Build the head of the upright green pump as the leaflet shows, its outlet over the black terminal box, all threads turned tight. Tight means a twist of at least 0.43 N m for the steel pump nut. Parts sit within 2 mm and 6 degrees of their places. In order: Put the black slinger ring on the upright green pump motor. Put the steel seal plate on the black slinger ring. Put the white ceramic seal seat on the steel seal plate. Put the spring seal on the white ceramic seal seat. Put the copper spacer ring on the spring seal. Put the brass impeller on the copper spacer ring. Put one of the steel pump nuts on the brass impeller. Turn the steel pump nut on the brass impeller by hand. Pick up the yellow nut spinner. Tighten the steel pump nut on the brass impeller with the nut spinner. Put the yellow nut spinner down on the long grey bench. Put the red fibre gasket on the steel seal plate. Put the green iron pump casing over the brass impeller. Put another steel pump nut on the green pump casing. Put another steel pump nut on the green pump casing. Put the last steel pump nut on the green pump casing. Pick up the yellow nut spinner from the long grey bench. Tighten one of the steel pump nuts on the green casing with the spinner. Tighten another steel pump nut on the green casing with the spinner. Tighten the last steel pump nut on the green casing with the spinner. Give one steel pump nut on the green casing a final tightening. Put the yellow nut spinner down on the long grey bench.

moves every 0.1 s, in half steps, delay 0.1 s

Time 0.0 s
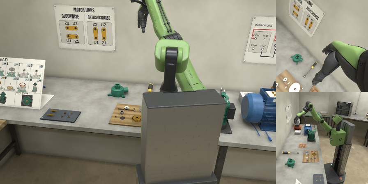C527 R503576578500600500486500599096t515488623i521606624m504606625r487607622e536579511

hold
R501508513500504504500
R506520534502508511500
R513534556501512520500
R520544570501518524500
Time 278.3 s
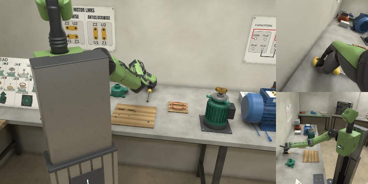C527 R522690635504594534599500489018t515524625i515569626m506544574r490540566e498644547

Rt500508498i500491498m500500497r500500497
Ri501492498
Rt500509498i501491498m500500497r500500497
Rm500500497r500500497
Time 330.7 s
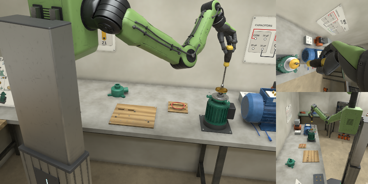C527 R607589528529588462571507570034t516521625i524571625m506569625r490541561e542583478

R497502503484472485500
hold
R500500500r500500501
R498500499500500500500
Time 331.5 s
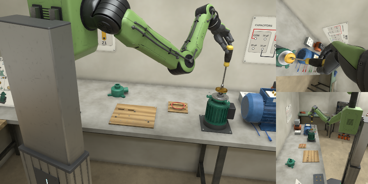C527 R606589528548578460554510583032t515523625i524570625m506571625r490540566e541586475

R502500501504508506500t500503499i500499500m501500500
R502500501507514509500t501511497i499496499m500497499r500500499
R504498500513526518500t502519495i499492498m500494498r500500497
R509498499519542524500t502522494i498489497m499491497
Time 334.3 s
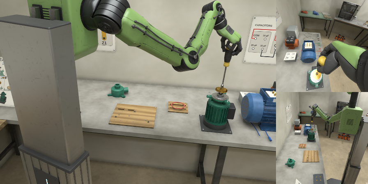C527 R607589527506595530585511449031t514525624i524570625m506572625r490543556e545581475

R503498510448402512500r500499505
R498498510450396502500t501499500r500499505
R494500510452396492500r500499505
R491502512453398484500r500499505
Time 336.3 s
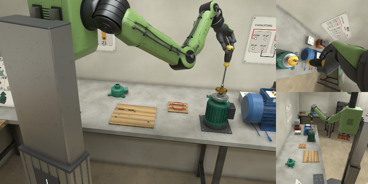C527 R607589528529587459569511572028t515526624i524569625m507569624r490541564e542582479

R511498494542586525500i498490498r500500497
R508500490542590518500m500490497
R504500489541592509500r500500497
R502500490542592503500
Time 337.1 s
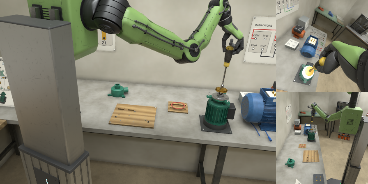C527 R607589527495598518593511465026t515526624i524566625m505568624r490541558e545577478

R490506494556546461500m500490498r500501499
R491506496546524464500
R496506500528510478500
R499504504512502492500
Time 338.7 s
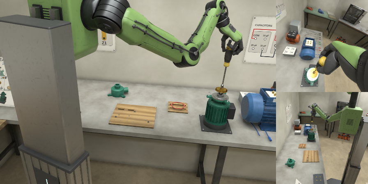C527 R607589528498598522591511459031t514524624i524570625m506572624r490542556e545578478

R498498510450398502500m500498500
R494500510452396492500
R491500512453398484500
R488504508452400473500t500499500i500502500r500500501
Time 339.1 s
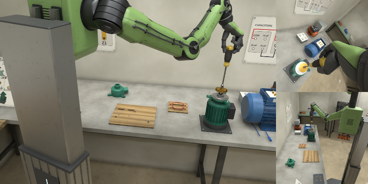C527 R607589528494598480596511525031t514524624i524570625m506570624r490542556e545575482

R487504506453406465500m500500501r500499503
R488504504462424464500t501499500m500501501r500499505
R489504500473446470500t501499500r500499505
R494502500487472482500r500499505
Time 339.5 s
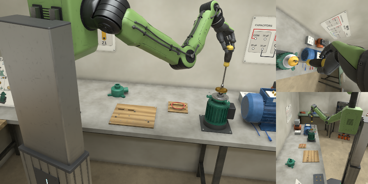C527 R607589528536584459564510577033t514523624i524571625m506570625r490541559e542584478

R497500501496490494500m500501500r500499504
hold
Rr500500502
Rt500502500i500498500m500498500
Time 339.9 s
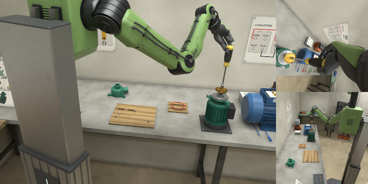C527 R606589528548578460554510584034t515523624i524572625m506571625r490540565e540586475

R500500500502502501500t500504500i500496500m500496500
R501500498501504503500i500496500m500496500
R503500499502508505500t500504500i500495500m500496500
R502500501505512508500t500499500i500501500m500496500
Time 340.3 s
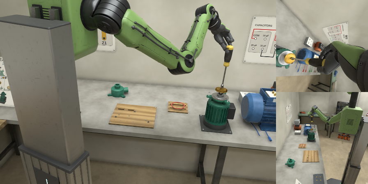C527 R606589528547579460555510583028t515525624i524569625m506568625r490540566e541586475

R504498501511524515500m500496500
R506498500517538522500t501506499i499497499m500499499
R510498497528558528500t502516496i499492498m500497498r500500497
R512498496535576531500t502515497
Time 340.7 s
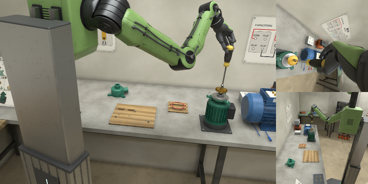C527 R607589528531586459567510573028t514524624i524569625m506565625r490540566e542582479

R511498494541586526500m500495499r500500497
R507498492542590520500t502514497i499492499m500494499r500500497
R504498489543592512500t502516496i499491498m500493498r500500497
R502500490542592503500t502518495i498490498m500493498r500500497
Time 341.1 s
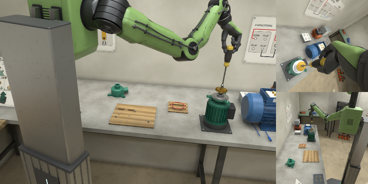C527 R607589528494598479596512527025t515527624i524567625m506566624r490541562e545574483

R499502491545590496500r500500497
R497502490545590487500t502519494m500493498
R495502492552582477500i499491497r500501498
R490504492558572466500
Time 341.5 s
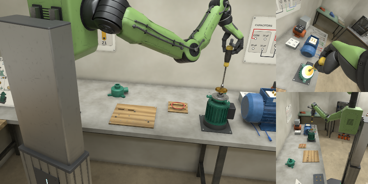C527 R607589527494599516594511467024t515527624i523566626m506565624r490541558e546577479

R490506494556552461500
R489508496549530461500r500501499
R494506500532512474500
R497504503
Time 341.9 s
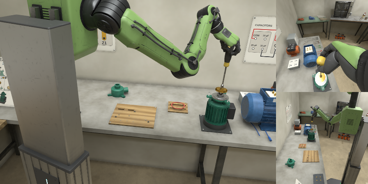C527 R607589526529583548577509437024t514527624i524566625m506566624r490542557e543588465

Rr499501499
hold
Rt503516496i499493498m499493499
R499502502499500502500t501507498i499497499m500497499r501500500
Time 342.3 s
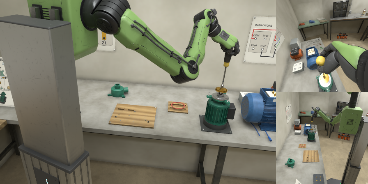C527 R607589526533579552577509436024t514527624i524566625m506566624r489543556e542589462

R501502503496498505500t500499500i500501500m500501500r501499501
R504500506487496512500t500498500i500502500m500502500
R505498508478492519500t500498500i500503500m500503500
R507496509463478529500t500498500i500503500
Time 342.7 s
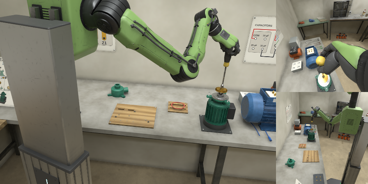C527 R607589526530582549577510437027t514525624i524567625m506567624r490542557e542588464

R509494510452460535500m500502500
R509494510447436533500i500502500m500501501r500499504
R507496509445416526500t501499500m500501501r500499505
R503498510447404514500m500501501r500499506
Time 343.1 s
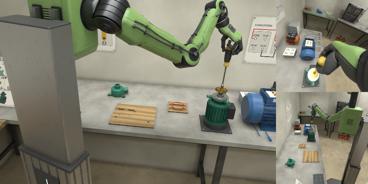C527 R607589528499597524590511457032t514523624i524570625m506570624r490542558e545578477

R498498510451398505500r500499505
R494500510451396494500m500501500r500499504
R492500510452396486500
R490504509452400475500
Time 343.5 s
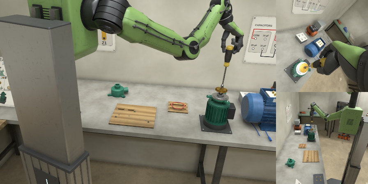C527 R607589528496597477595511531033t515523624i524571625m506571625r490540565e545576482

R489504506453404467500
R488504504462420464500
R489504502472442468500
R491502501484466479500
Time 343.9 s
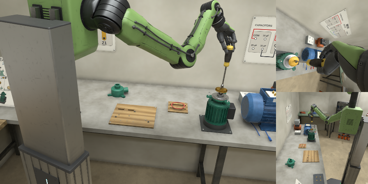C527 R607589528534585459565510575034t515523624i524571625m506571625r490540566e542583478

hold
hold
hold
hold
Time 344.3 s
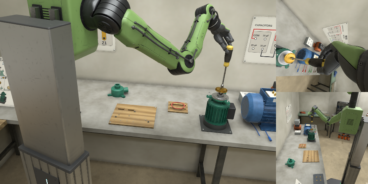C527 R606589528548578460554510584034t515523624i524571625m506571625r490540566e540587475

R500500500t500504500i500495500m500495500
R501500498501504503500
R502500501504508506500i500495500m500495500
R502500501506516511500t500501500i500499500m500500499
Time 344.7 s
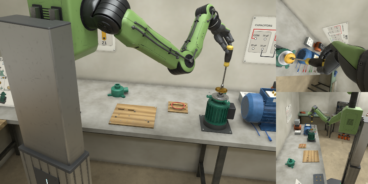C527 R606589528547579460555510583029t515524624i524568626m506568625r490540566e541586475

R504498500513528518500t501509498i499497499m500497499r500500499
R509498499519540524500t502517496i499493498m500494498r500500497
R511498498526556527500t502521494i499491497m500492497
R510498497532568527500t502519495i499491497m499492497r500500497
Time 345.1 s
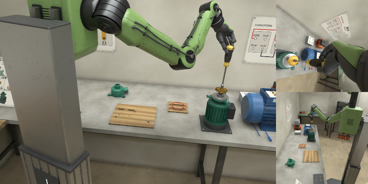C527 R607589528529587459569511572027t515525624i524567625m506567625r490540564e542582479

R508498495530566522500i499490497m499491497r500500497
R506500496525554514500t502519495i499491498
R503500497514532508500r500500497
Rm500492498
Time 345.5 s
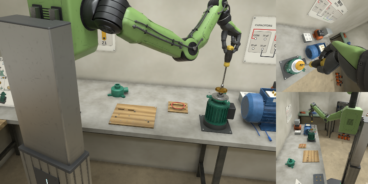C527 R607589528497597474593512535025t515526624i524565625m506567624r490540560e545575483

Rt502520494r500501497
hold
R499502502502504501500
R501500498514532503500r499501499
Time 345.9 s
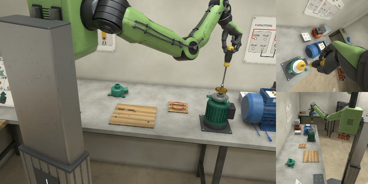C527 R607589528496597475593512533025t515526624i524566625m506567624r490541557e545575483

R501500496528560506500
R502500494535576503500
R502502494534574500500r500502499
R501502498522548500500
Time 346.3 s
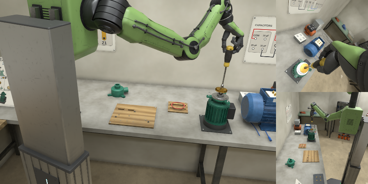C527 R607589527489599494599511501025t515526624i524565625m506567624r489542556e546574481

R499502502
hold
R500502504500500500500
hold
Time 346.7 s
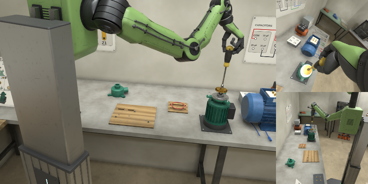C527 R607589527489599506597512481025t515526624i524565625m506567624r490544556e546575480

R500502504503504499500
R499502502515528495500
R496502499530554490500
R493504497541564482500
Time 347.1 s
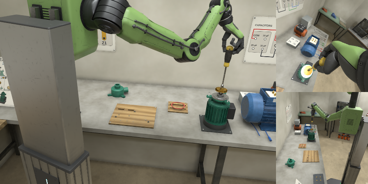C527 R607589527491599511596511474025t515526624i524565625m506567624r490544556e546576479

R491506496547560473500
R491508496553546462500
R491508496552532458500
R493508497537516471500
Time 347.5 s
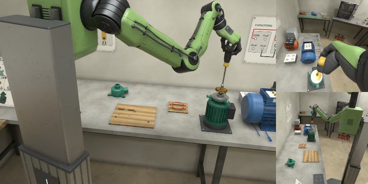C527 R607589527520589540580509440025t515526624i524565625m506567624r490544556e544585469

hold
hold
hold
R499502508497498503500t501515496i499495498m500494499
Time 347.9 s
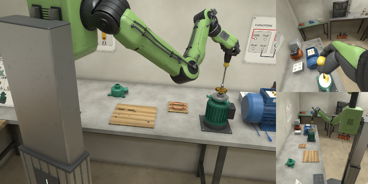C527 R607589526534578552576509436025t515526624i524565625m506568624r490544556e542589461

R500502504493498506500t500505499i500498500m500498500
R504500506486494514500t500499500i500501500m500501500
R505500508476490523500t500498500i500502500m500502500
R508498512461474530500t500498500i500503500m500502500
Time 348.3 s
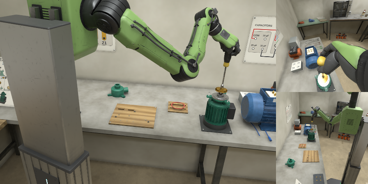C527 R607589526529583548577510437027t514525624i524565625m506569624r490544556e543588465

R508496512450454535500
R508494512445430532500t500499500
R506496511446412524500i500503500m500499500r500499502
R503498510448402512500m500500501r500499505
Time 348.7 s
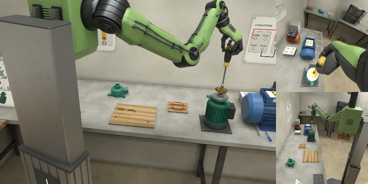C527 R607589528498598521591511460031t514523624i524568625m506570624r490544556e545578478

R498498510452398503500i499502500r500499505
R494500510452398492500r500499505
R492500510453398484500r500498504
R488504508452400473500m500501500r500498504
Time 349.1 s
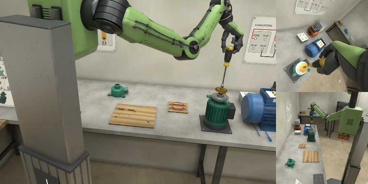C527 R607589528494598480596512526033t514523624i524571625m506571625r490542561e545575482

R487504506455406466500
R488504504462424464500r500500502
R491504501474446468500
R494502500486472482500
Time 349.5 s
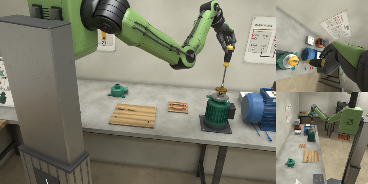C527 R607589528536584459564510577033t514523624i524571625m506571625r490540565e542583478

R497502501496490494500
hold
hold
R500500500501502503500t501502500i500498500m501498500
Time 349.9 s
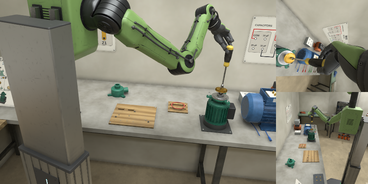C527 R606590529548578460554510584033t514523624i524571625m506571625r490541566e540587475

R500498500501504503500t501504500i500495500m501495500
R500498500504508506500
R502498501507514509500t500504500i500495500m500495500
R504498500513528518500t500499500i500501500m500495500
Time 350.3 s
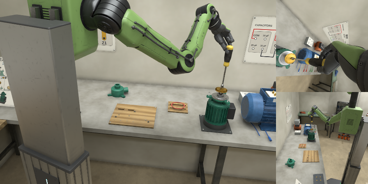C527 R606589528545580459556510582028t515525624i524568626m507567625r490541566e541586476

R507498498519542524500i500501500m500498500
R510498497526556527500t501508498i500496499m499498499
R510498497532566527500t502518496i499491498m499496498r500500497
R508498495530566522500t502522494i499489497m499492497
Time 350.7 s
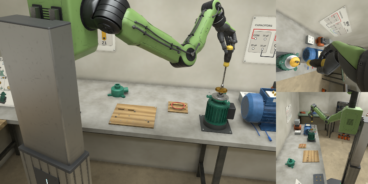C527 R607589528520590461575511565027t515524624i524567625m507565625r490541566e543580480

R507498494525554514500r500500497
R503498497514532508500m500491497r500500497
R500500500506512502500i498490497
Rr500501497
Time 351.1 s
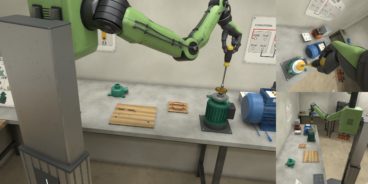C527 R607589528497597475593512534024t515527624i524566625m506565625r490541562e545575483

hold
R500500500502504501500r500501497
R503498497514532503500
R504498495528560506500
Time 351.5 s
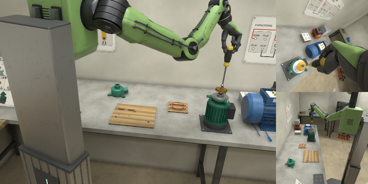C527 R607589528496597475594512533024t515527624i523565625m506565625r490542559e545575482

R502498494535576505500r500501498
R500500494534574500500
R499500497522548498500
hold
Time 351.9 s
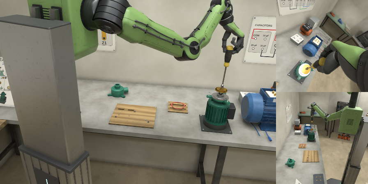C527 R608589527488599501599512488023t515526624i523565625m506565624r490543556e546574481

hold
hold
hold
R498500499515528495500
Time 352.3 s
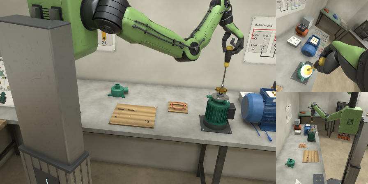C527 R608589527489599506598512481023t515526624i523565625m506565624r490543556e546575480

R495502496532556489500
R493502495542566480500
R491504495547562473500
R491506496553548462500
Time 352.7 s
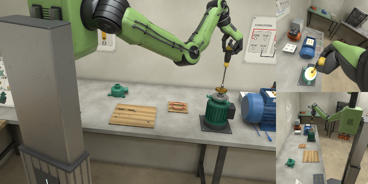C527 R607589527502597525588510455023t515526624i523564625m506565624r490543556e545579476

R491508496554532459500
R492506499537516471500
hold
Rt501520494m500492498
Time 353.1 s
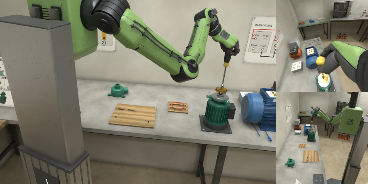C527 R607589526533580551577509437023t515526624i523564625m506565624r490543556e542589462

hold
Rt501515496i500494498m500494499
R499502502499500504500t501505499i500498500m500497500
R501502503493498506500t501499500i500501500m499500500
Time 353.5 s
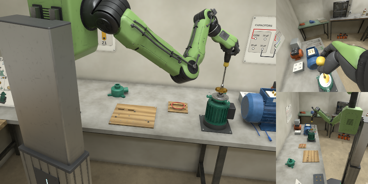C527 R607589527533579552577509437023t514526624i523564625m507566624r490543556e542589462

R504500506486496514500t500498500i499502500m500502500
R506498507477490521500t500497500i499504500m500503500
R509496510461474530500m500503500
R509494510450454535500
